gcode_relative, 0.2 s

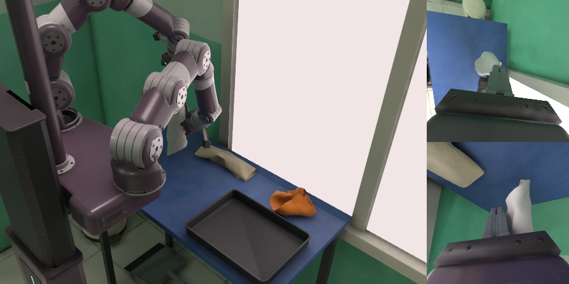R 499 102 112, 16 65 -75, -98 21 -3, 2. L 474 123 345, 27 37 -89, 96 -16 22, 2. Base. Camera -444 -913 1041, 60 56 -58, 69 -72 1

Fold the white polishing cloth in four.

T1 G91 G1 X0.0 Y0.0 Z0.0 A0.0 B0.0 C0.0 S5.5
T2 G91 G1 X0.0 Y0.0 Z0.0 A0.0 B0.0 C0.0 S4.7
